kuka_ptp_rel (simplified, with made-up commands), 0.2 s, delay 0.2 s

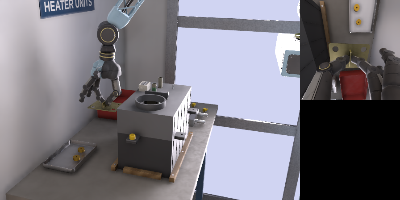R joints -1 57 13 88 -22 33 28, 813 115 191, 7 -1 -100, 100 -4 7, 0, tips 0 -11 175, 30 95 176, 0 9 178, -30 98 175. Torso joints 656. Base. Camera 276 1221 651, 28 -89 -35, -95 -30 2

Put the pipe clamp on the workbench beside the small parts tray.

PTP_REL {A1 -0.50, A2 4.50, A3 -0.60, A4 -2.76, A5 -1.05, A6 -1.81, A7 0.11}
